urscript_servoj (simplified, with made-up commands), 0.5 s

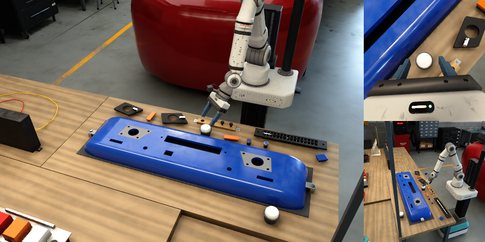R joints 9 22 140 -120 21 -29, 479 -139 97, 40 -39 -83, -69 -73 0, 71. Torso joints 544. Base. Camera 1667 211 1060, -73 -30 -62, -36 93 -2
servoj([0.1602, 0.3776, 2.4489, -2.0907, 0.3743, -0.5075])
rq_move(91)
set_torso([0.544])
set_base([0.000, 0.000, 0.0000])

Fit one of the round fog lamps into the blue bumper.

servoj([0.1552, 0.3839, 2.4586, -2.1422, 0.3812, -0.4588])
